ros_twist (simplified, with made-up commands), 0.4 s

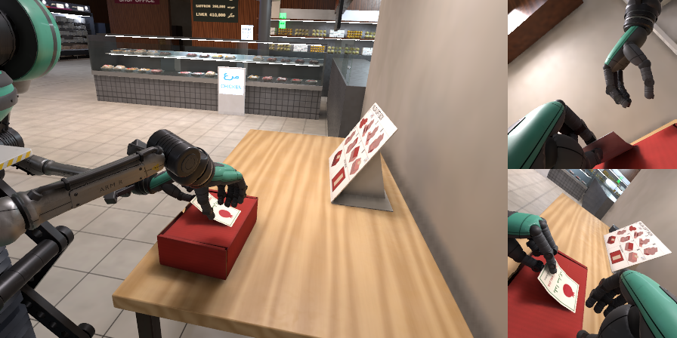R 492 90 157, 7 20 -98, 36 91 21, 31, tips 15 24 124, 21 70 125, 4 70 125, -13 70 121, -27 73 109. L 434 190 119, 85 -16 -50, -50 1 -86, 0, tips 16 -42 123, 17 -52 125, 6 -45 63, -10 -43 56, -22 -42 50. Base. Camera 603 -472 487, -6 92 -39, 100 8 4

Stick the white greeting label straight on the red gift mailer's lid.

right_twist: {linear: {x: 0.000, y: 0.000, z: 0.001}, angular: {x: 0.00, y: 0.00, z: 0.00}}
right_gripper: {position: 0.031}
right_thumb: {thumb_x: 0.000, thumb_y: 0.000, thumb_z: 0.000}
right_index: {index_x: 0.000, index_y: 0.000, index_z: 0.000}
right_middle: {middle_x: 0.000, middle_y: 0.000, middle_z: 0.000}
right_ring: {ring_x: 0.000, ring_y: 0.000, ring_z: 0.000}
right_little: {little_x: 0.000, little_y: 0.000, little_z: 0.000}
left_twist: {linear: {x: -0.007, y: 0.001, z: -0.034}, angular: {x: 0.00, y: 0.00, z: 0.00}}
left_gripper: {position: 0.000}
left_thumb: {thumb_x: 0.000, thumb_y: 0.000, thumb_z: 0.000}
left_index: {index_x: 0.000, index_y: 0.000, index_z: 0.000}
left_middle: {middle_x: 0.000, middle_y: 0.000, middle_z: 0.000}
left_ring: {ring_x: 0.000, ring_y: 0.000, ring_z: 0.000}
left_little: {little_x: 0.000, little_y: 0.000, little_z: 0.000}
cmd_vel: {linear: {x: 0.000, y: 0.000}, angular: {z: 0.000}}
